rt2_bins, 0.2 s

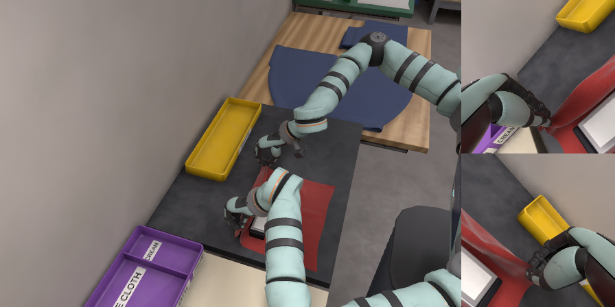R 564 -84 915, 1 0 -100, 100 2 1, 0, tips 13 35 102, 17 47 104, 3 47 104. L 557 142 918, 0 0 -100, -100 -3 0, 0, tips 11 -34 106, 17 -42 105, 4 -42 106. Base. Camera 340 679 1695, 29 -67 -68, -92 -39 -2

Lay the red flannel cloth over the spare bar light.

0 112 127 128 128 129 130 255 128 128 128 128 128 128 128 128 128 111 127 128 128 128 128 255 128 128 128 128 128 128 128 128 128 128 128 128
